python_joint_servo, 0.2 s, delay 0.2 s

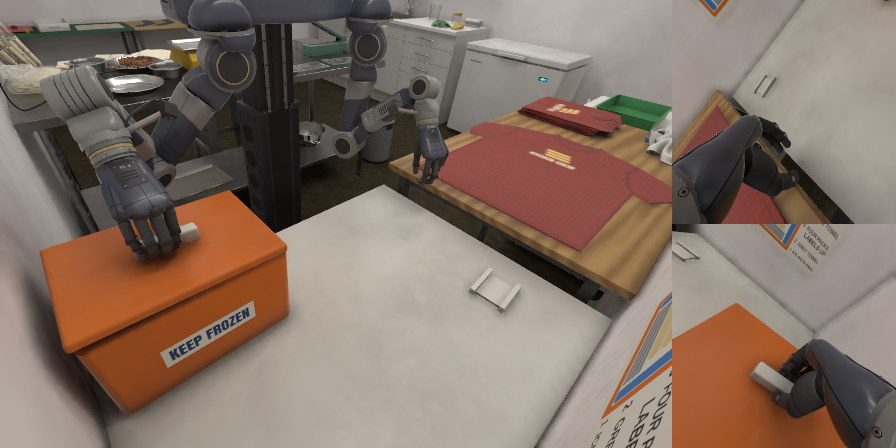R joints 102 47 -45 111 69 -102 -20, 321 -467 225, 3 2 -100, 100 5 3, 16, tips 13 28 124, 19 59 126, 4 59 125, -13 58 121, -27 57 109. L joints 45 -3 -25 133 21 -106 -33, 332 221 112, -9 4 -100, -92 39 10, 35, tips 15 -21 125, 24 -72 125, 6 -72 125, -10 -41 66, -21 -39 59. Torso joints 597. Base. Camera 799 -543 597, -57 54 -62, 66 75 5
right.servo_j([1.785, 0.813, -0.781, 1.940, 1.202, -1.781, -0.357])
right.gripper.move(0.016)
right.move_thumb(0.013, 0.028, 0.124)
right.move_index(0.019, 0.059, 0.126)
right.move_middle(0.004, 0.059, 0.125)
right.move_ring(-0.013, 0.058, 0.121)
right.move_little(-0.027, 0.057, 0.109)
left.servo_j([0.789, -0.044, -0.431, 2.320, 0.368, -1.848, -0.584])
left.gripper.move(0.035)
left.move_thumb(0.015, -0.021, 0.125)
left.move_index(0.024, -0.072, 0.125)
left.move_middle(0.006, -0.072, 0.125)
left.move_ring(-0.010, -0.041, 0.066)
left.move_little(-0.021, -0.039, 0.059)
torso.move(0.597)
base.move(0.000, 0.000, 0.000)

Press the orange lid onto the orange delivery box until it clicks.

right.servo_j([1.786, 0.802, -0.782, 1.939, 1.192, -1.781, -0.368])
right.gripper.move(0.001)
right.move_thumb(0.014, 0.058, 0.112)
right.move_index(0.020, 0.040, 0.118)
right.move_middle(0.004, 0.052, 0.122)
right.move_ring(-0.012, 0.056, 0.121)
left.servo_j([0.789, -0.044, -0.431, 2.322, 0.368, -1.851, -0.583])
left.move_little(-0.021, -0.039, 0.060)
